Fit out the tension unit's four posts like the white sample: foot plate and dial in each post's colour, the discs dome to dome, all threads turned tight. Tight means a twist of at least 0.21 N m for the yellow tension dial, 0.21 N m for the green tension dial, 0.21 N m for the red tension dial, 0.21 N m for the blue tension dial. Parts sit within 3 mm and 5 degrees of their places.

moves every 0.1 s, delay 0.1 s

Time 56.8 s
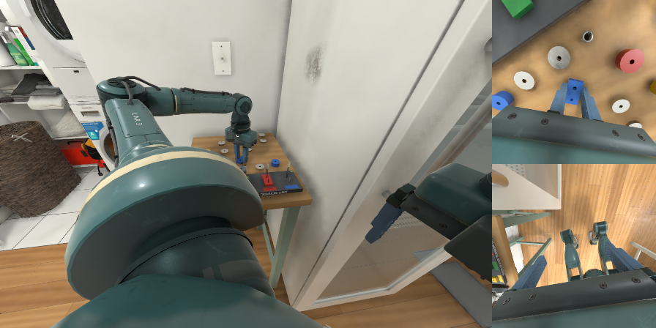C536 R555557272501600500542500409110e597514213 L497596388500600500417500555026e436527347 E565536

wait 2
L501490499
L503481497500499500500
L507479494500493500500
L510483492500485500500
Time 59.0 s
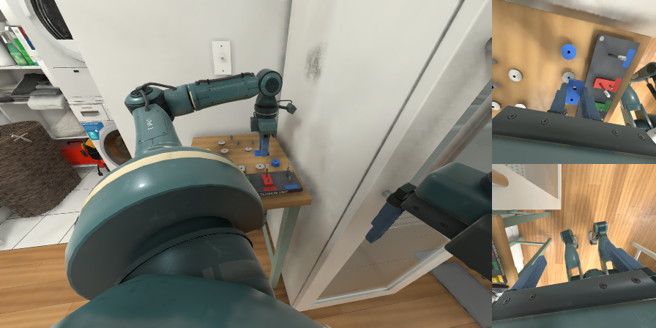C536 R555557272501600500542499409110e597514213 L517577373500600500519500402025e445533354 E565536

L512495491500455500500
L512495491500454500500
L513495490500454500500
L513495490500454500500
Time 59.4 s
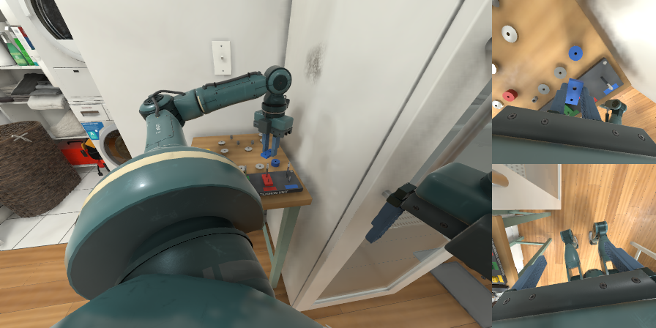C536 R555557272501600500542500409110e597514213 L522575369499600500575501434025e450538357 E565536

L515495489500455500500e519516508
L516496488500457500500e520515508
L517496487500466499500
L517498487500476500500
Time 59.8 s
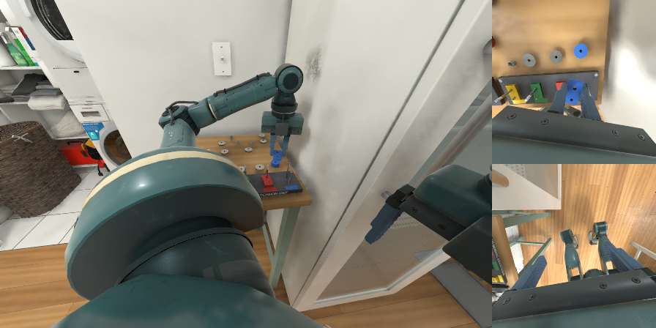C536 R555557272501600500542500409110e597515213 L528573365499600500600501492025e459546360 E565536

L518501487500488500500e522511505
L518504487e519505504
L511503492e511502502
L504501496
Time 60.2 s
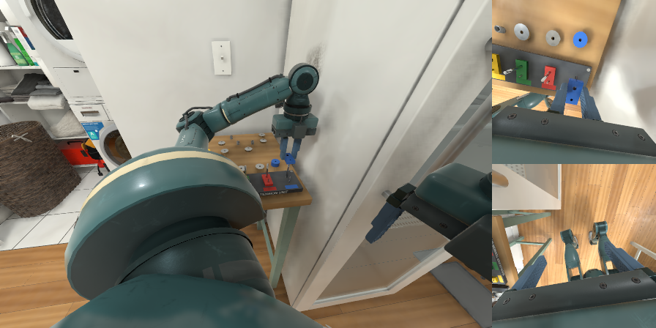C536 R555557272501600500542500409110e597514213 L536573359499600501599500514025e468550362 E565536

hold
L500500500500499500500
hold
hold
